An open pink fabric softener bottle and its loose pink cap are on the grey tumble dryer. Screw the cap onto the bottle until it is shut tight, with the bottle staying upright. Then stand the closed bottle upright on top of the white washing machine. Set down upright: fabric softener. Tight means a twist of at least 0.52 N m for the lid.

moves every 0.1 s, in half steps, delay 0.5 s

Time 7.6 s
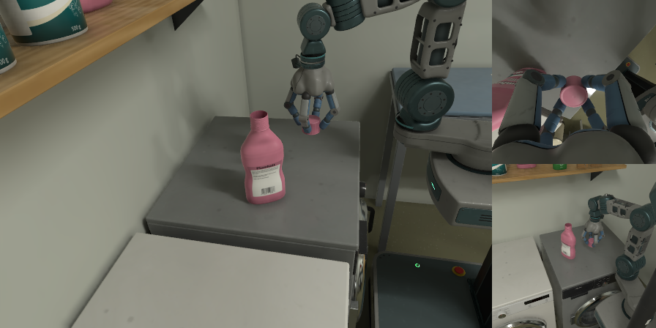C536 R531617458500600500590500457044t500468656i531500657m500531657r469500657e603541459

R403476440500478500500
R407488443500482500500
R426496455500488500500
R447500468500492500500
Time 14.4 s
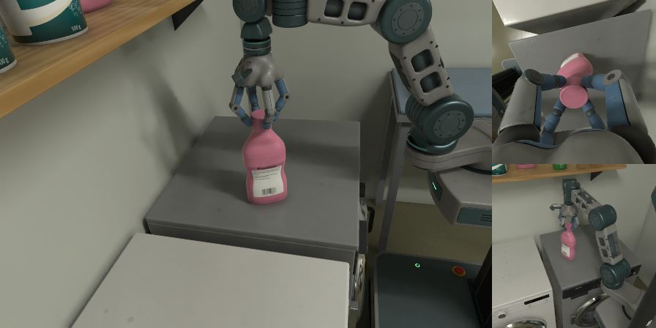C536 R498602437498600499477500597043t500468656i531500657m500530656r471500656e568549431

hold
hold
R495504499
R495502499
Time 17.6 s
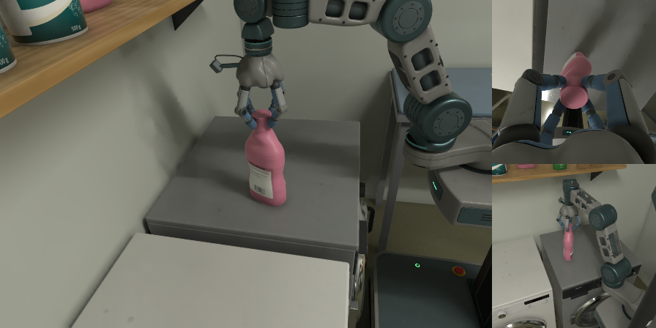C536 R498602437498600500577502564043t500468656i531500656m500530656r470500656e568548433

R489504502500512496500e489506513
R491504501e491504505
R494504501
hold
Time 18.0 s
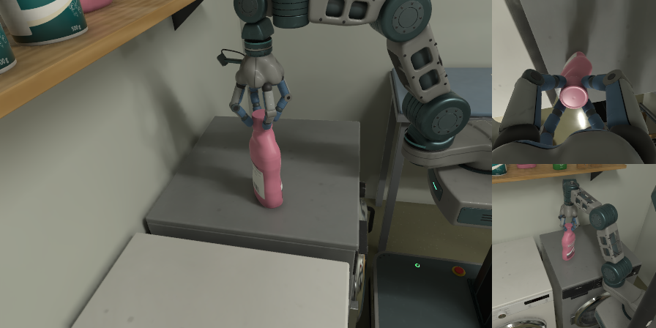C536 R498602437498600500596502527043t500468656i531500656m500530656r470500656e568548434

hold
R498502501t500513496i479500492m500479492r520500492
R498500501500500500500t500504499i493500498m500493498r507500498
R499500503501494506500t500499500i501500500m500501500r499500500
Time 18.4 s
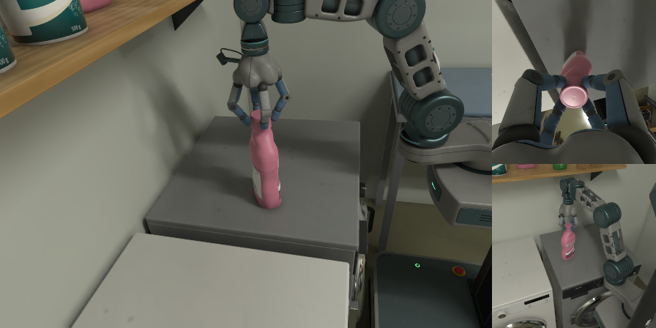C536 R497602437500600500598500519043t500468656i531500656m500531656r470500656e568548439

R501502502501488513500t500497500i503500500m500503500r497500500e535484517
R504504500501480522500t500495500i505500500m500505500r495500500
R503506501502476527500t500484500i517500500m500517500r483500500
R503506498504472530500t500487501i515500500m500519500r480500500
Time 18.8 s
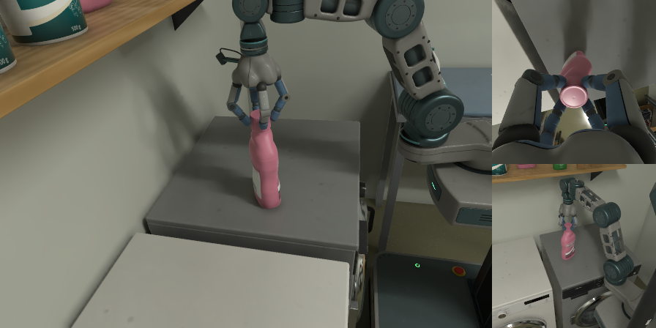C536 R497602437500600500598500519044t500468656i531500656m500531656r470500656e568548439

R504506500506470534500t500491501m500513500r487500500
R505506501507470535500i504500500m500504500r496500500
R506506499509472536500
R506506499511472535500e573496499
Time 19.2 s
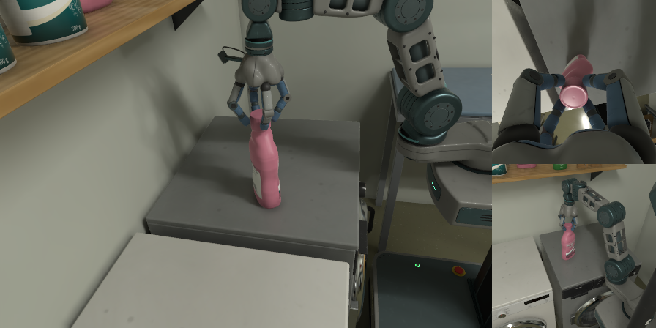C536 R497602437491600500596509527051t500465656i534500657m500535657r466500657e574545441

R504506500513474534500
R504506500512478530500
R504506500512480525500
R503506501510484522500
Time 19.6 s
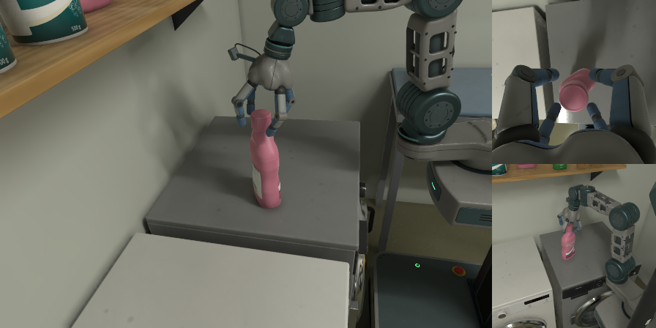C536 R497603437468595499583529547080t500451658i549500657m500551657r449500657e590541443

R502504499509490516500
R500502500504496507500
R500500500501498502500
hold
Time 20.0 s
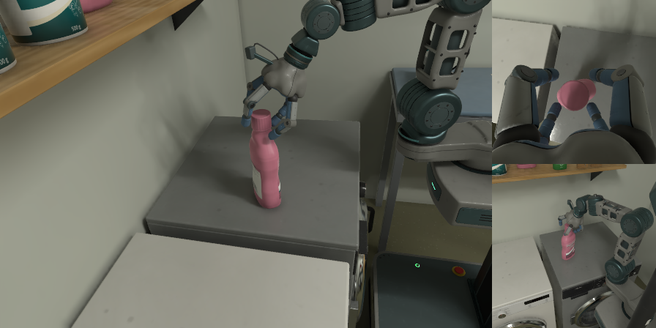C536 R497604437445584498563543565080t500451658i549500657m500550657r450500657e604541443

hold
R504502500t500505500i496500501m500495501r504500501
R505504501
R505502501t500505500i495500500m500495500r505500500
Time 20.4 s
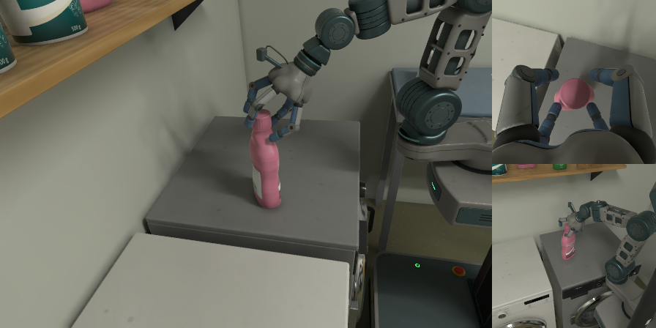C536 R498605437436577498552545572080t500451658i549500657m500550657r450500657e610541444

Rt500505500i494500500m500494500r505500500
Rt500505500i494500500m500494500r505500500
Rt500505500i495500500m500494500r505500500
Rt500505500i495500500m500494500r505500500
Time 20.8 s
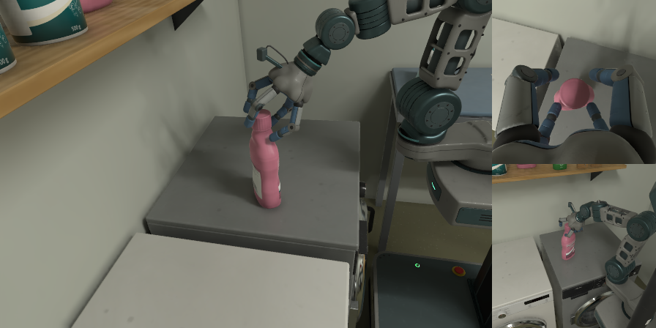C536 R498605437436577498552545573078t500452658i548500657m500549657r451500657e610541444

Rt500505500i494500500m500494500r505500500
Rt500505500i495500500m500494500r505500500
Rt500501500i499500500m500494500r505500500
Rm500499500r505500500
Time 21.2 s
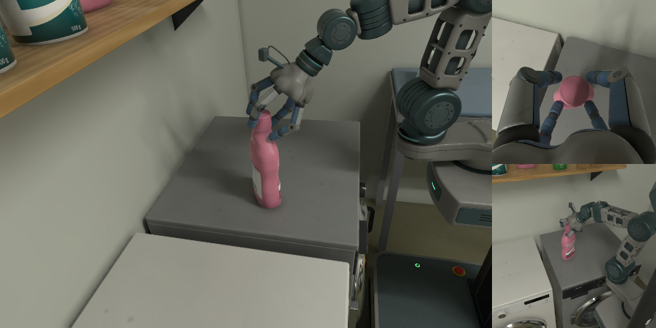C536 R499605437436577498552545572064t500459658i542500658m500542658r457500658e611542444

Rr505500500
Rr506500499
Rr506500499
Rr506500499
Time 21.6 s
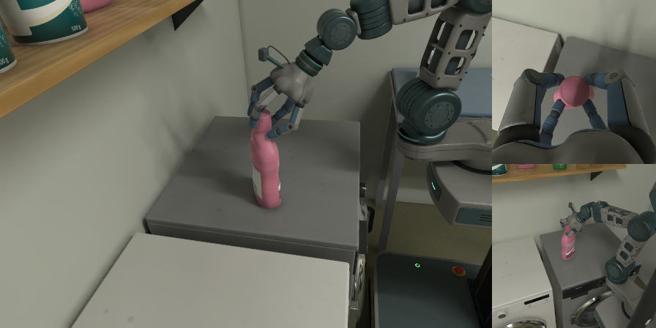C536 R499605437436577498552545572052t500464658i537500658m500536658r463500658e611542444

Rt500503499i495500499m500495499r504500499
Rt500507498i489500497m500489497r509500497
Rt500510497i483500495m500484495r514500495
Rt500510496i483500494m500484494r515500494
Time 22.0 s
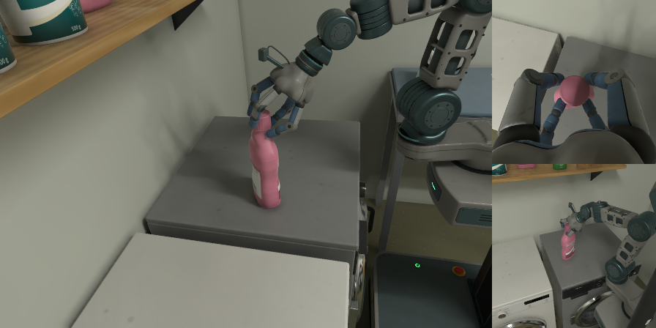C536 R499605437436577498552545572053t500464658i538500658m500536658r466500658e611542444

Rt500509497
hold
Ri485500495
hold
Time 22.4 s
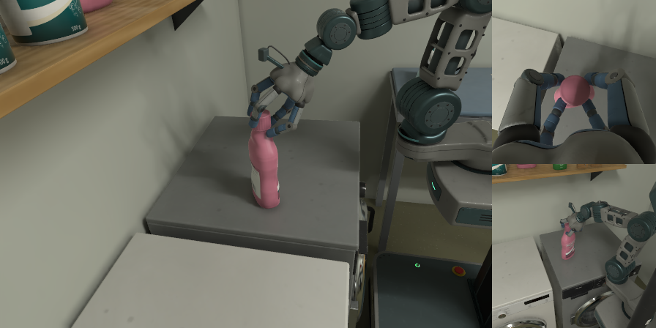C536 R499605437436577498552545572051t500465658i538500658m500535658r467500658e611542444

hold
hold
hold
R499484498
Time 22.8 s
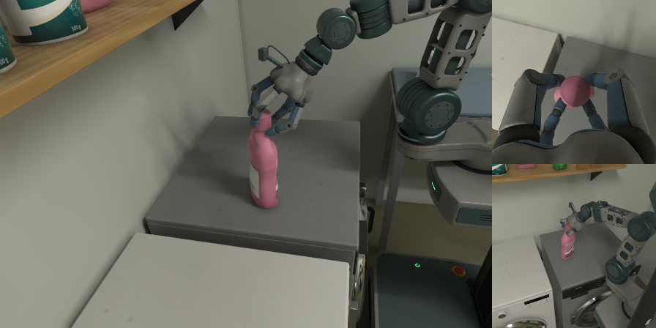C536 R499605437436577498552545572049t500466657i536500658m500534658r469500657e611542444

R499464494
R496446472498496501500
R494444450499492503500
R493460423501486502500
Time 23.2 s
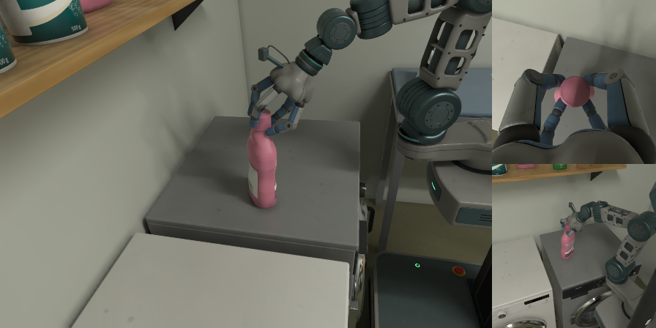C536 R499605437436577498552545572048t500466657i536500658m500534658r469500657e611542444

R491480404500484500500
R489494396500482500500
R489496396498482501500
R489494396498482501500
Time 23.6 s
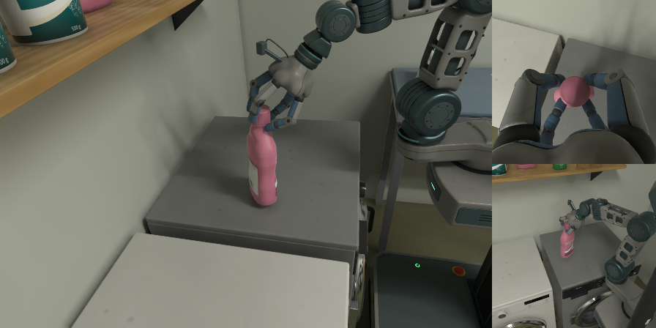C536 R498599435437577497552545573048t500466657i536500658m500533657r468500657e611542444

R490494398501482502500
R490494398501482502500
R489494396499480503500
R490494398498482501500
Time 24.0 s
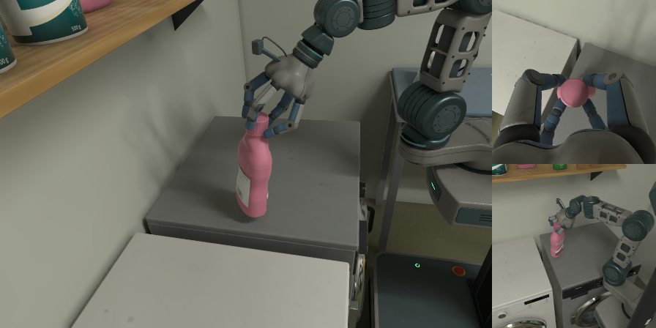C536 R496595416438578490544544578049t500466657i535500657m500535658r469500657e606541439

R491494399498482501500
R490496398499482503500
R490498402499482503500i487501495m500483493r513501495
R491510420499486503500i487501495r513501495
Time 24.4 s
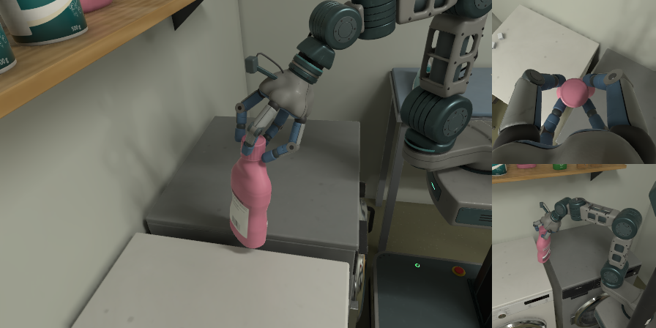C536 R494595393441579483533544584049t500467657i535500657m500534658r469500657e599540432

R494524441499490503500i487501495r513501495
R498530469499494503500i487501495m500483494r513501495
R501528490i487502495r513501495
R503522501i487502495r513502495
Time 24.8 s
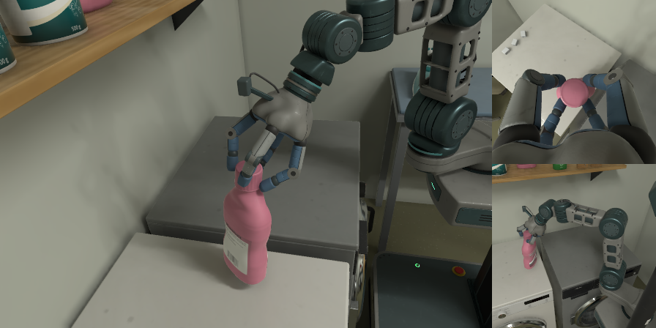C536 R491595370445579474522544587049t500467657i535500657m500534658r469500657e590542423

R502514503i487502495m500484494r513502495
R501514502i487502495r512502496
Ri487502495r512502496
Ri486502495r512502496
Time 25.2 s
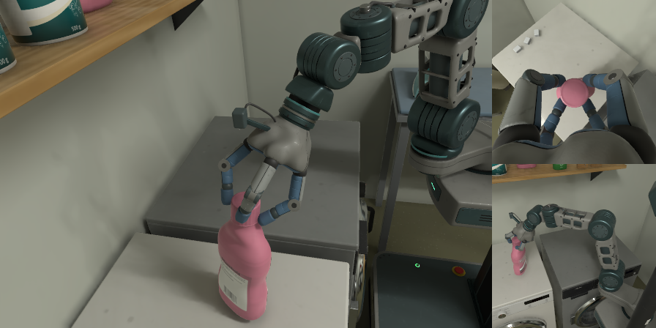C536 R490601356447579470515543589048t500467657i535500657m500534658r469500657e584544415

Ri486502495r512502496
Ri486502495r512502496
R492514498i486502495r512502496
R481514495i486502495r512502496
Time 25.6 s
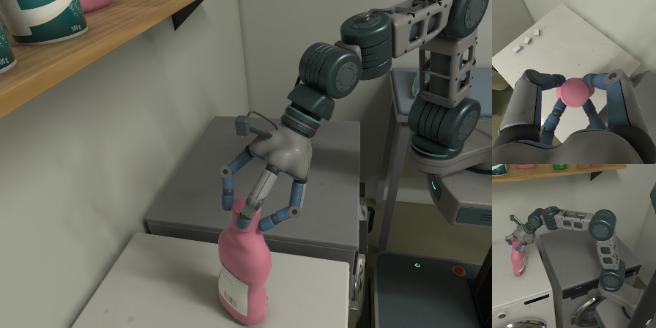C536 R490603356446578469514544588048t500466657i535500657m500534657r469500656e584544416

R473514493i486502495r512502496
R473514493i486502495r512502497
R475514493i485502495r511502497
R477512492i485502494r511502497
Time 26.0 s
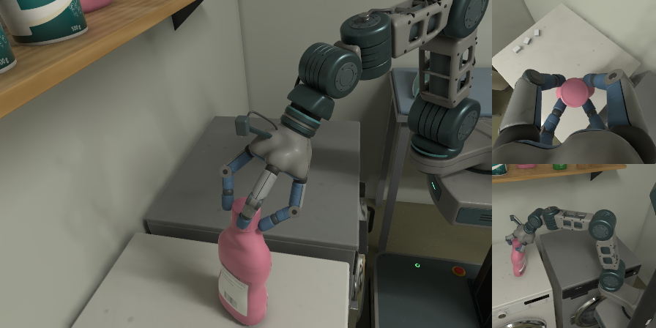C536 R490603356446578469514544588048t500466657i535500657m500534657r469500656e584544416

R484512496i485502494r511502497
Ri485502494r511502497
Ri484502494r511502498
Ri484502494r511502498
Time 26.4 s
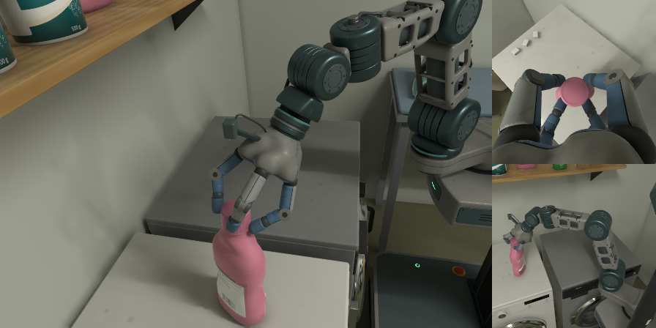C536 R485603355447579470515544589049t500466657i536500658m500534657r469500656e580545413

R496516500t500507498i488502496m500489497r508502499
R497514499t500502499i496501499m500496499r503501499
R497510499t500499500i501500500m500501500r499500500
R497508499t500497500i503500500m500503500r497500500
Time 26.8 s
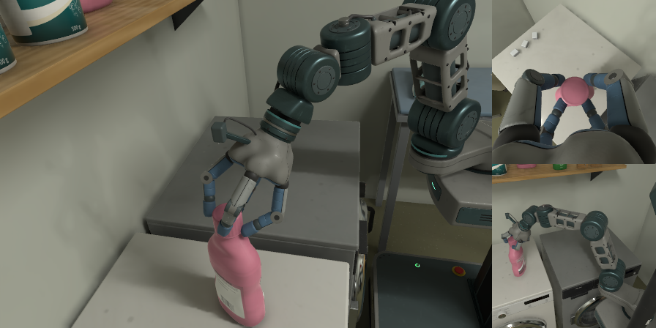C536 R482603354447580470515543589049t500466657i536500658m500534657r469500656e577547412

R501504502t500495499i504500499m500505500r495500500
R508492507t500484499i515500498m500518500r480500501
R518476511t500474499i526500498m500528500r468500501
R525462516t500478500i522500499r473500501
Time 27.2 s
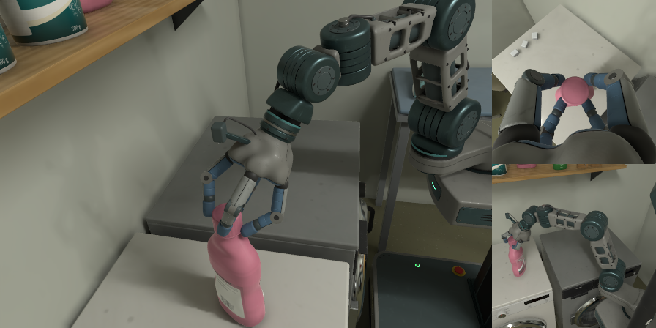C536 R482603354447579470515544589050t500465658i537500659m500534657r469500656e577547412

R532452519i513500500m500514500r484500500
R535444521
R538440522r498500500
R537446520
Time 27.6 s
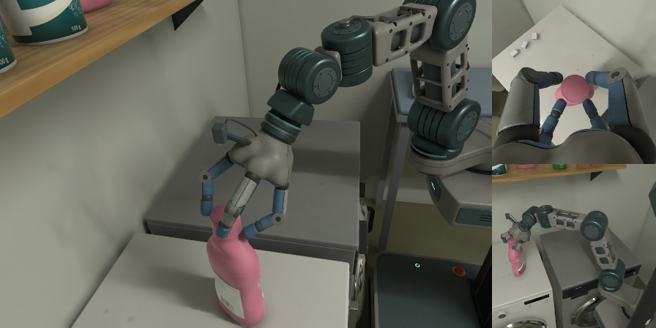C536 R482603354446579470514544589065t500457657i543500658m500541657r462500656e578546412

R531454517
R523464512
R516472507
R509486504
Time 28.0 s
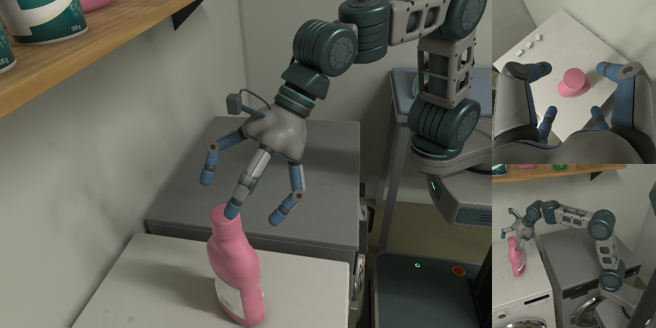C536 R489593358446578470514544589109t500436657i564500657m500564657r436500657e585543416

R502496503
hold
hold
R500500500
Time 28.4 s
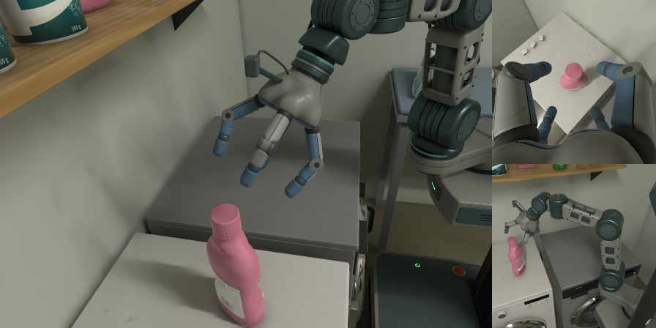C536 R495583361446579470514544589109t500435657i565500658m500564657r436500657e591542420

hold
hold
hold
hold
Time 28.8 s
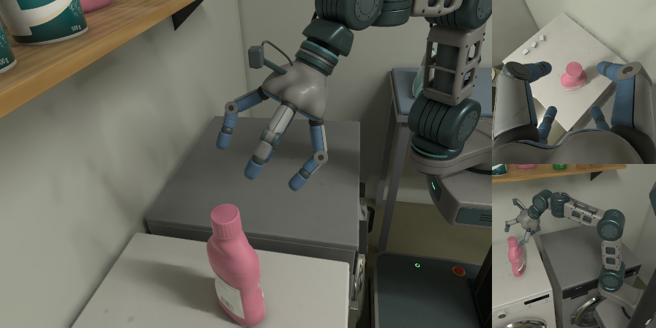C536 R496581362446579470514544589109t500435657i565500658m500564657r436500657e591541420

hold
hold
hold
hold
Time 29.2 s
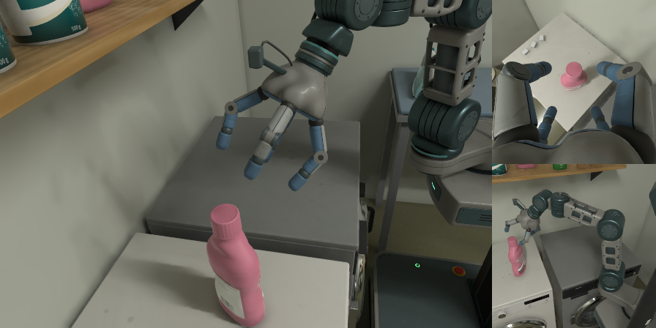C536 R496581362446579470514544589109t500435657i565500658m500564657r436500657e591541420

hold
hold
hold
hold
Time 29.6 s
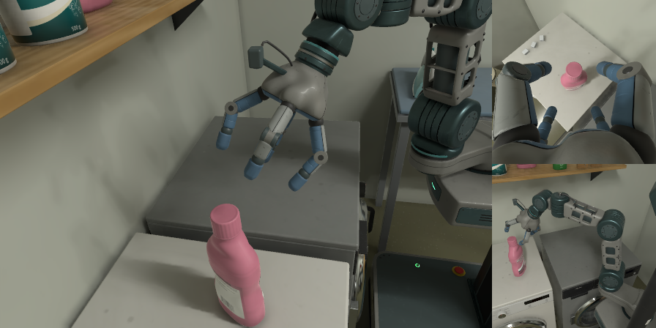C536 R496581362446579470514544589109t500435657i565500658m500564657r436500657e591541420

done
